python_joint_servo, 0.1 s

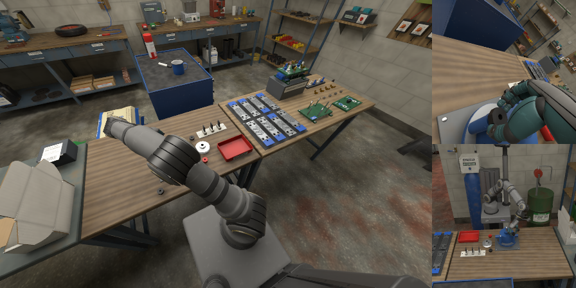R joints -47 38 -21 75 -25 71 100, 528 184 131, 0 1 -100, 49 -87 -1, 30, tips 13 18 104, 20 61 105, 6 60 105. Torso joints 513. Base. Camera 8 126 659, 56 -28 -78, -45 -89 0
arm.servo_j([-0.821, 0.665, -0.359, 1.312, -0.443, 1.235, 1.748])
arm.gripper.move(0.030)
arm.move_thumb(0.013, 0.018, 0.104)
arm.move_index(0.020, 0.061, 0.105)
arm.move_middle(0.006, 0.060, 0.105)
torso.move(0.513)
base.move(0.000, 0.000, 0.000)

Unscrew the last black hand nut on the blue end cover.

arm.servo_j([-0.825, 0.710, -0.369, 1.247, -0.422, 1.314, 1.804])
arm.gripper.move(0.027)
arm.move_thumb(0.013, 0.016, 0.104)
arm.move_index(0.020, 0.057, 0.105)
arm.move_middle(0.006, 0.055, 0.105)
